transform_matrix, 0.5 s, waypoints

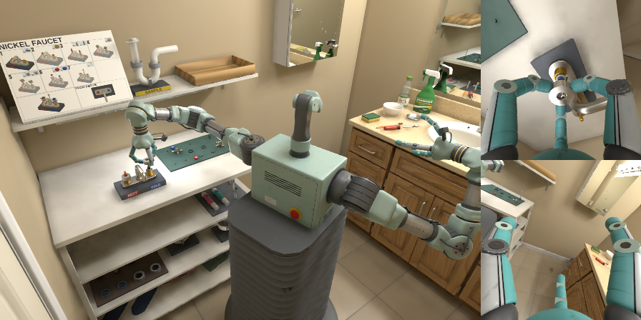R 398 -249 293, 29 95 -9, 95 -30 -4, 142, tips 0 -82 147, 71 41 147, -71 41 147. L -191 620 108, 0 -2 -100, -21 -98 2, 30, tips 0 24 132, 19 -11 132, -20 -11 132. Base. Camera -793 -466 861, 63 56 -54, 66 -75 -1
right matrix: 0.061 0.955 0.291 0.398 0.075 -0.295 0.952 -0.249 0.995 -0.037 -0.089 0.293; gripper: 0.142; thumb: 0.000 -0.082 0.147; index: 0.071 0.041 0.147; middle: -0.071 0.041 0.147
left matrix: 0.978 -0.208 -0.001 -0.191 -0.208 -0.978 -0.017 0.620 0.003 0.017 -1.000 0.108; gripper: 0.030; thumb: 0.000 0.024 0.132; index: 0.019 -0.011 0.132; middle: -0.020 -0.011 0.132
base: 0.000 0.000 0.000

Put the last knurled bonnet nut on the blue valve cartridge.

right matrix: 0.060 0.955 0.291 0.397 0.074 -0.295 0.953 -0.249 0.995 -0.036 -0.088 0.293
left matrix: 0.978 -0.208 0.000 -0.190 -0.208 -0.978 -0.019 0.619 0.004 0.019 -1.000 0.078; gripper: 0.015; thumb: 0.000 0.012 0.125; index: 0.002 -0.003 0.120; middle: -0.004 -0.001 0.121
